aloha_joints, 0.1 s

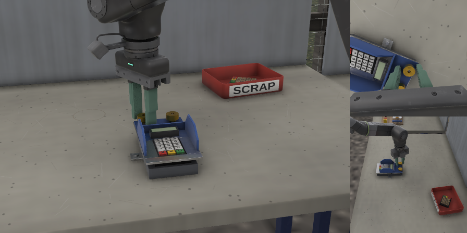R joints -14 42 70 0 68 101, 624 75 54, 0 0 -100, 100 5 0, 34. Torso joints 384. Base. Camera -78 519 390, 74 -55 -38, -60 -80 -1
[-0.246, 0.728, 1.223, 0.002, 1.191, 1.764, 0.31, 0.384, 0.000, 0.000, 0.000]

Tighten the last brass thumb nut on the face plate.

[-0.246, 0.731, 1.220, 0.000, 1.192, 1.285, 0.31, 0.384, 0.000, 0.000, 0.000]
